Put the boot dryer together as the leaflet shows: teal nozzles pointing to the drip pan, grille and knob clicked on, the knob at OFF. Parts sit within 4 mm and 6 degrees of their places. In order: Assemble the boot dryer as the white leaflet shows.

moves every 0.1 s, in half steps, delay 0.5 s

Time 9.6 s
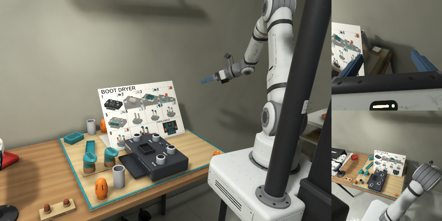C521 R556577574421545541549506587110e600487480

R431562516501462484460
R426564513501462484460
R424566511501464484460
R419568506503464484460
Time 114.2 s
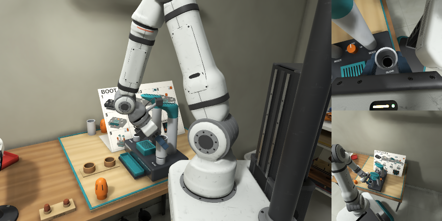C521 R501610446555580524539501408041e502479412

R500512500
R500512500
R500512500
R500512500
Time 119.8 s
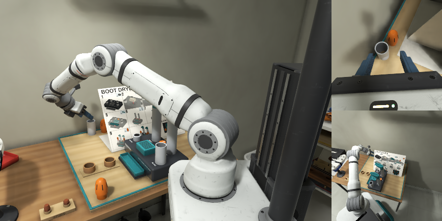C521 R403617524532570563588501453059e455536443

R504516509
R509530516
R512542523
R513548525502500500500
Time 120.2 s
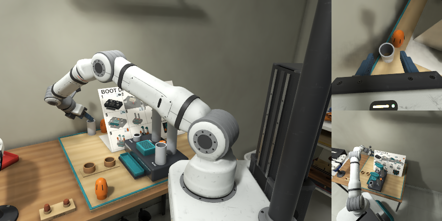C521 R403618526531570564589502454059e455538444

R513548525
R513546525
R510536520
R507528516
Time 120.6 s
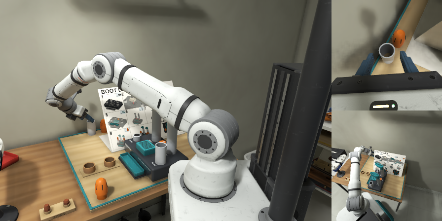C521 R404623529532570564589502454059e455541446

R505514507
hold
hold
R500498500500500500471
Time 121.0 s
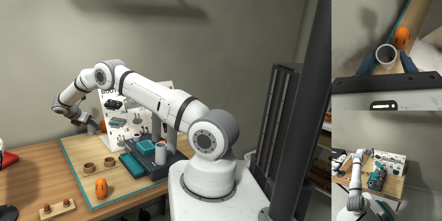C521 R406632534532570564589502454059e455548449

hold
R500500500
hold
hold
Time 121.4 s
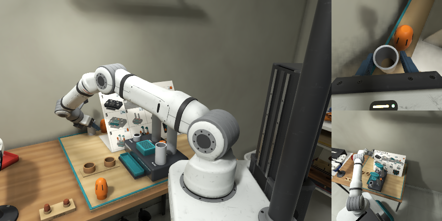C521 R407635535531570565589502454059e455550450

hold
hold
hold
R505480487500502500500
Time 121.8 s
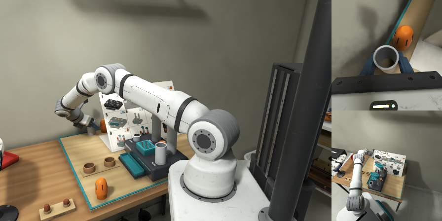C521 R407635535531570565589502454042e455550450

R511462468500504500500
R519446439500508500500
R528444416500514500500
R537444403500518498500
R541444400498520498500
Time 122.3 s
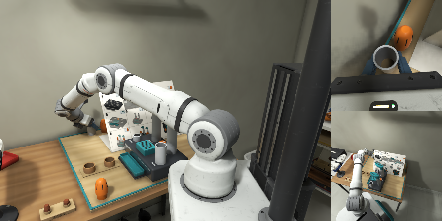C521 R407634535532570564589502454041e455548450

R548448400498522500500
R552450400500524500500
R553452401500526498500
R557452406498528498500
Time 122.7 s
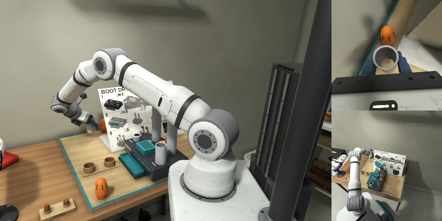C521 R411625522535570563586503449041e456536444

R571462425498526500500
R592474450498526500500
R609488478498526500500
R617498498498524500500
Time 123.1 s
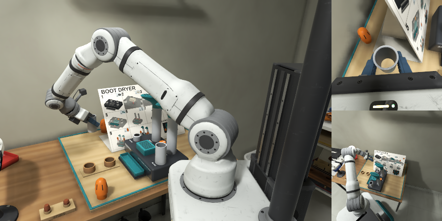C521 R422613498546570556576503435041e460516432

R620504511500522498500
R617508516500522498500
R608510519500518500500
R596512518500514500500
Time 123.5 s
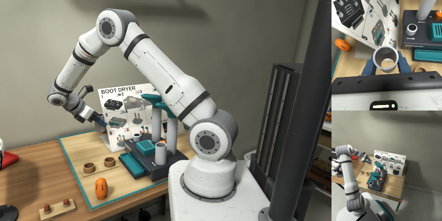C521 R436608487553570547565502424041e466507428

R573514513500510500500
R547518508
R523514505
hold
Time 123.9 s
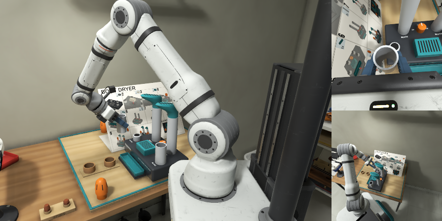C521 R460609489560570538552502415041e475500431

hold
hold
R498502500
R498504500
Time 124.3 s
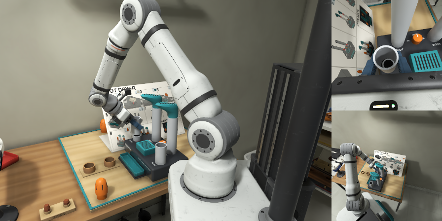C521 R474612491562570535547502412041e481498435

R498508500498500500500
R498510500
R500510500
R500510500
R500510500
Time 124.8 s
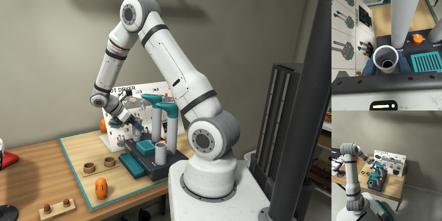C521 R474613491562570535547502412041e481498436

R500512500
R500512500
R500510500
R500510500
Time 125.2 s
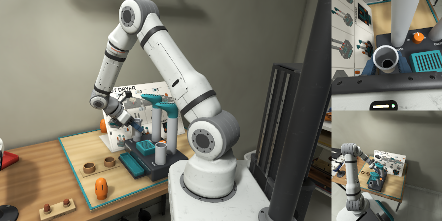C521 R474615491562570534547501412041e480500437

R500510500
R500510500
R500510500
R500510500
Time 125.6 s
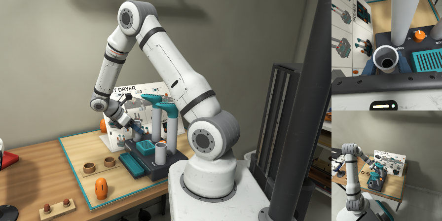C521 R474617491563570534547501412041e479501438

hold
hold
R500500500500500500513
hold
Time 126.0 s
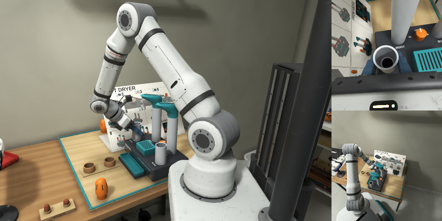C521 R474619491563570534547501412041e478502438

hold
hold
hold
hold
R495476497
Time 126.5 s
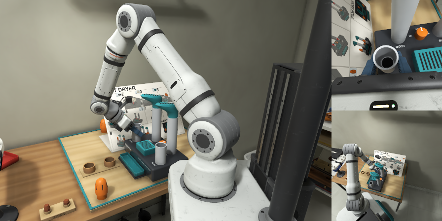C521 R474620491563570534547501412041e477503439

R486454491
R463440482500498500500
R442440476500496500500
R420454471498494502500
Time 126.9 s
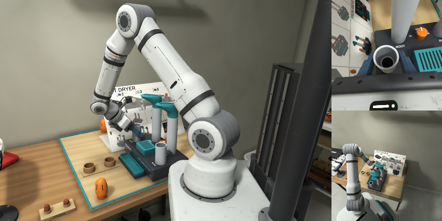C521 R474620491563570534547501412054e477503439

R407470468497492504500
R398484468497488504500
R395490474500486502500
R394496490499484504500
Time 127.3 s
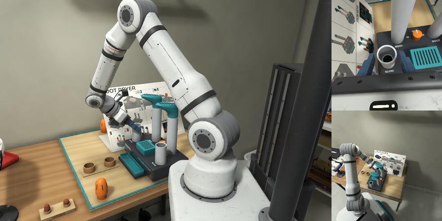C521 R467610488562570535548501412054e479498433

R396502511497484504508
R407512542497484505500
R421518567497484505500
R433522584497482505500
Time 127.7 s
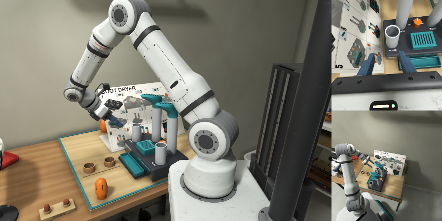C521 R446605482558572539555501416054e472500427

R436522591497482504500
R440524594497482504500
R445524595497484505500
R463524600497484505500
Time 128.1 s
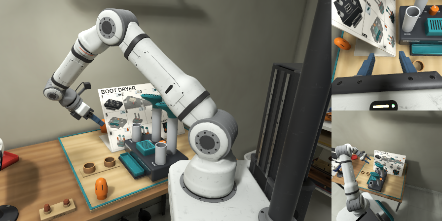C521 R427607489551574544564501423062e464510429

R482524605497486504500
R503524601497486504500
R520524592499488504500
R526524571
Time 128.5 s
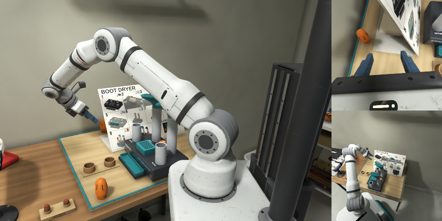C521 R414611508544577547573501431062e459523438

R520524549500496502500
R509518526
hold
R502500500
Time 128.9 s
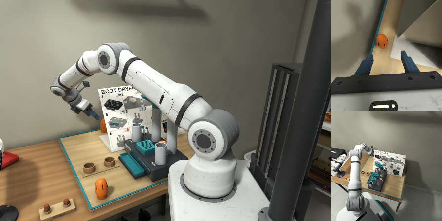C521 R414616528538578549579501438062e460533448

hold
R502504500
R507520508
R513540515502500500500
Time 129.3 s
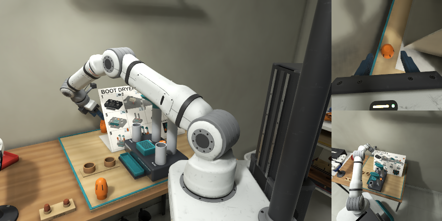C521 R417619535536579550580502439062e461536452

R518556520
R518558522
R516550520
R511538515
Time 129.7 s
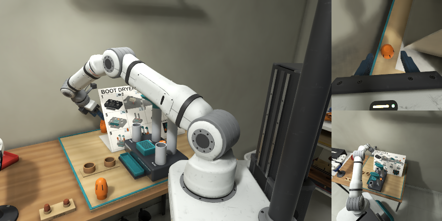C521 R417621535536579550580502440062e461536452

R507522508
hold
hold
R500500500500500500468
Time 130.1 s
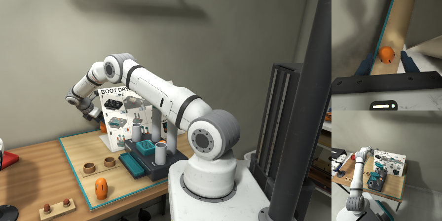C521 R420631539536578550580502439062e461541455

hold
hold
hold
hold
hold
